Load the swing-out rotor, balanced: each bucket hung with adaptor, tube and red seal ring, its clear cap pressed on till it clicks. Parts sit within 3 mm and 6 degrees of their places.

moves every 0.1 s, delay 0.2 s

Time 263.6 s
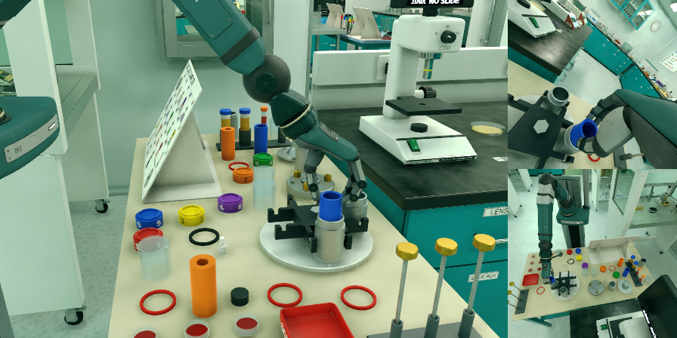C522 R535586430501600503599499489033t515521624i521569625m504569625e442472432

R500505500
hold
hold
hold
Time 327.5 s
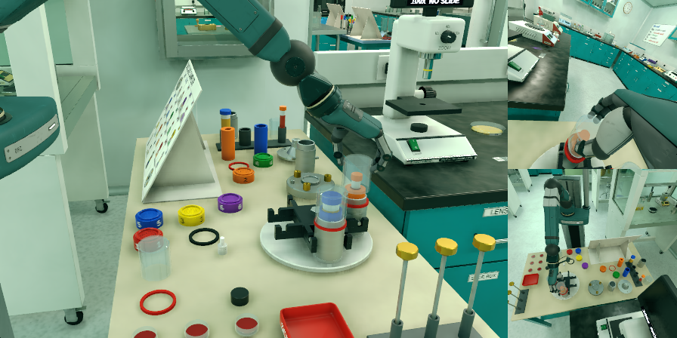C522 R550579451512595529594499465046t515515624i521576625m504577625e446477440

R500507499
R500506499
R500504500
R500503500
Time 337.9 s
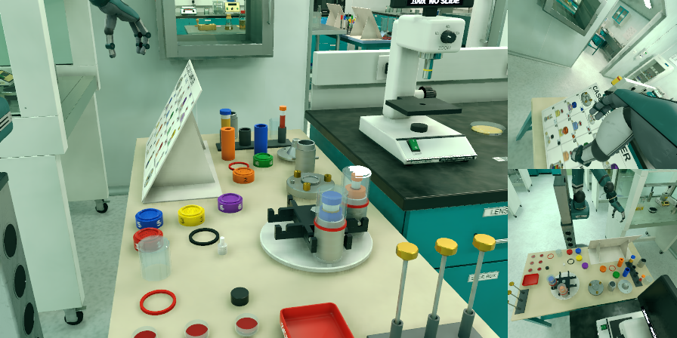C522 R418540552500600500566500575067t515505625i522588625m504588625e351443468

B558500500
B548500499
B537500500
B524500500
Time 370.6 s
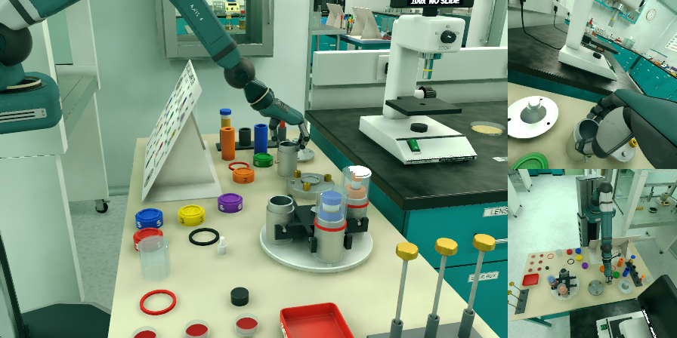C522 R523597534506596528597500477040t516518624i521572625m503574625e434481515

R500483496
R501469490500502500500m500492498
R501460483500503500500
R502459476500504500500
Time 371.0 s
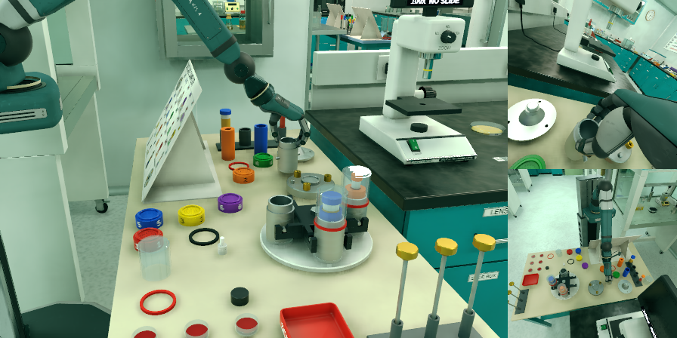C522 R523593533506596527597500477039t516519624i521572625m504574625e433479514

R502466470500505500500
R503479460500507500500
R503490453500508500500
R504497449500509501500t500520496
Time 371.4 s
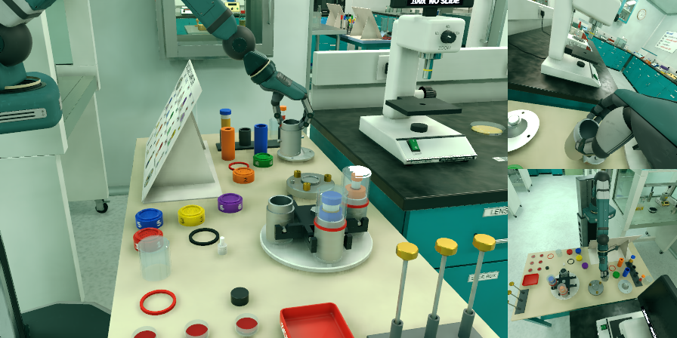C522 R525577520509596527595500469039t516518624i521572625m503573625e425470508

R504498448500509500500
R504499447500509500500
R504499446500509500500
R504499446500509500500
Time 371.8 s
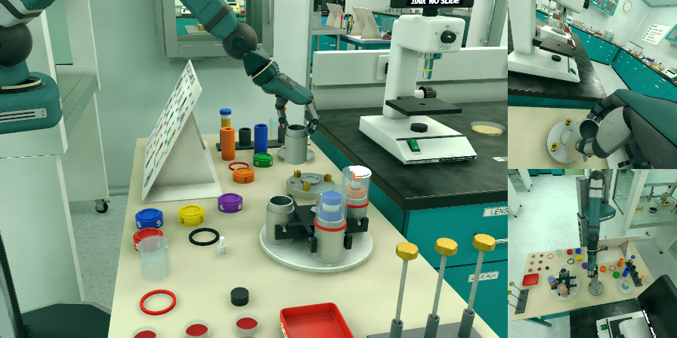C522 R526576502512596526591500458039t515518624i521572625m503574625e425470502

R504499447499508500500
R503500448499508500500
R503502452500508500500
R502504464500506500500
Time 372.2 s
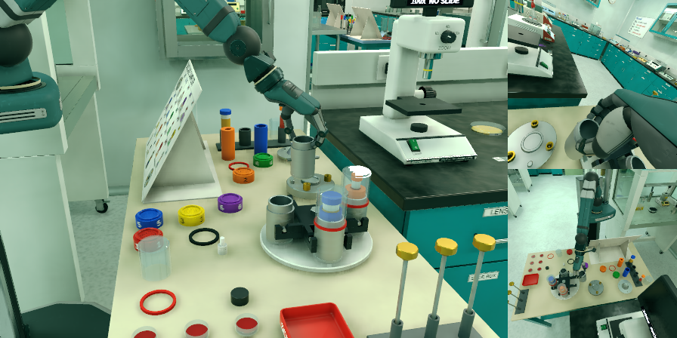C522 R528576480515596524585500447039t515518624i521572625m503574625e426472494

R501505477
R500504488499501500500
hold
hold
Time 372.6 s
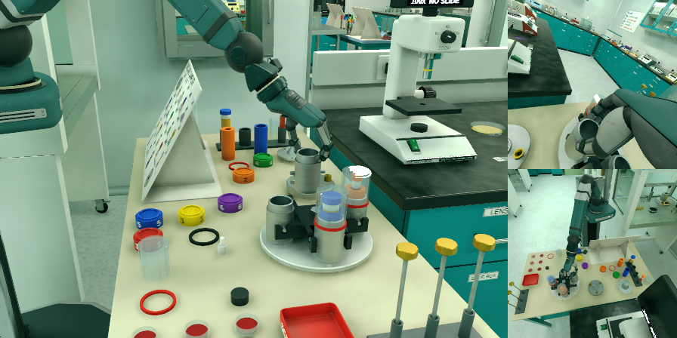C522 R529578467516596523581501441039t515518624i521572625m503574625e428475488

R499499500t500519496
hold
hold
R500502500499498501500
R501505501497496502500
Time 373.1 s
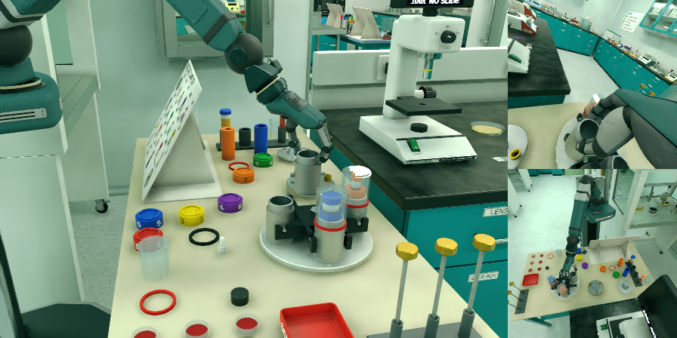C522 R529579466516596523581500441039t515518624i521572625m503574625e428475487

R501508501498496502500
R501509500499498501500
R500511500
R500514500
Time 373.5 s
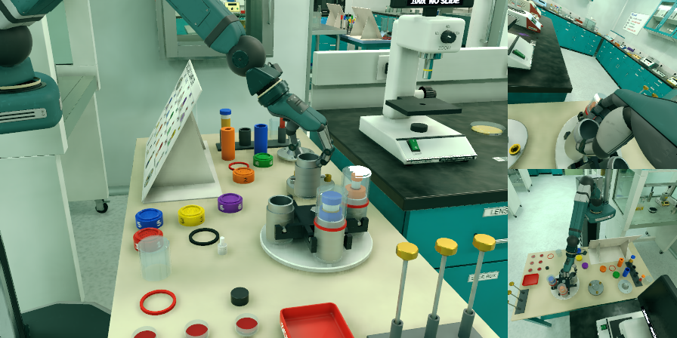C522 R529581467513597521583501445039t515518624i521572625m503574625e429477487

R499516500
R500516500
R499515500
R500514500
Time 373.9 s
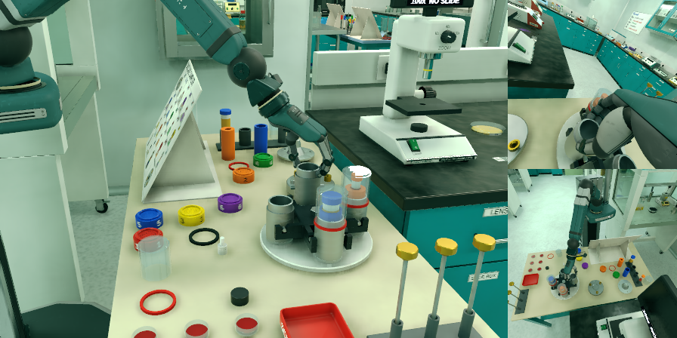C522 R529587467513597521583501445039t515518624i521572625m503574625e431480487

R500510500
R500508500
R499505500
R500503499
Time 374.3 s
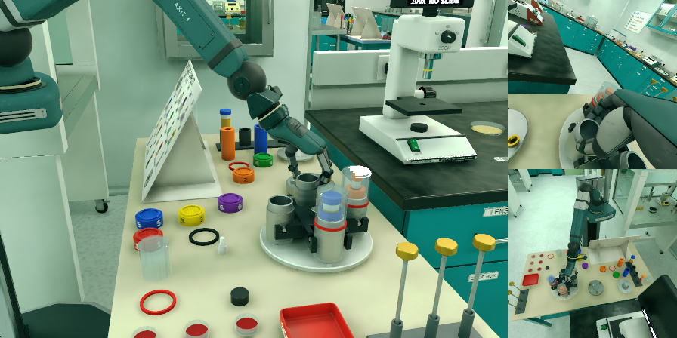C522 R529592467513597521583501445039t514518624i521571625m503574626e433483486

hold
hold
hold
R500501500t501510499i500494499m500495499
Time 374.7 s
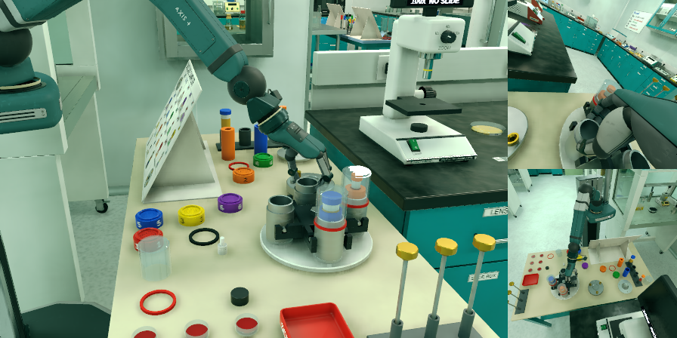C522 R529594467513597521583501445039t514518624i521571625m503574626e434484486

Rt500501500i500500501m500499500
Rt500498500i500502500m500502500
R499499500t500496500i500504500m500504500
R499493501t500491499i500512499m500511499
R498486505500499500500t501489500i500515500m501512500
R496482517499496501500t501493500i500510500m501508500
R493484531498492501500t501502500i500499500m501498500
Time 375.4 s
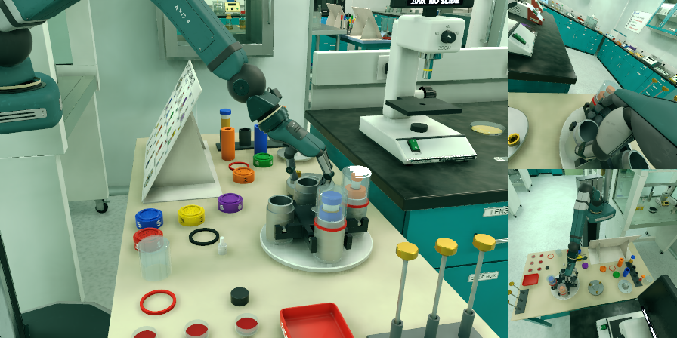C522 R529593467513597521584501445054t514512624i521580625m503581625e433484486

R491491543497489501500t501505500i500495500
R489497551497487501500i500495500
R488500555496486502500m500498500
R488500557496485502500t500501500
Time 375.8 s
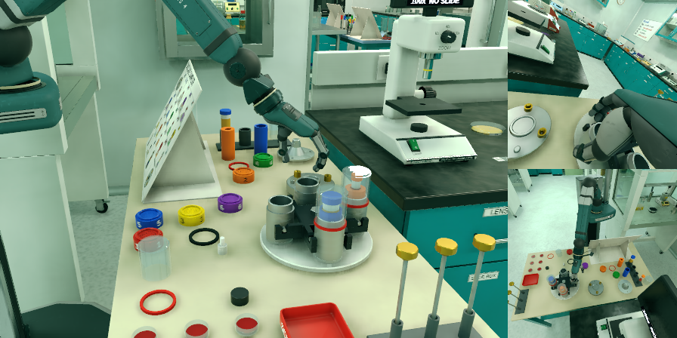C522 R526587480510598519590500455057t515511624i521583625m504583625e430477491

R488501557497485501500
R488501558497486501500
R487501558497485501500
R487501558497485500500
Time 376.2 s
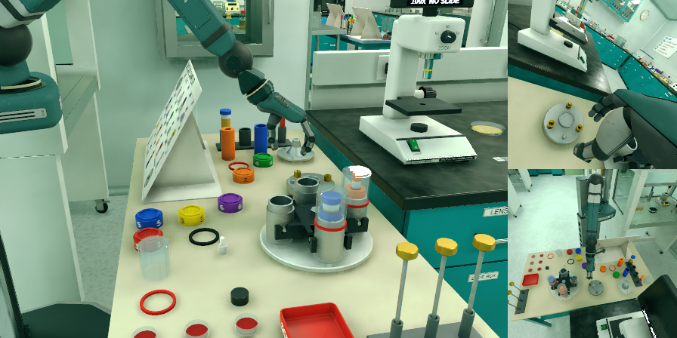C522 R520588506504599514597499478054t515512624i521581625m504581625e428473503

R488501557497485500500
R487501557497485501500
R487500558496484501500
R487500558496484500500
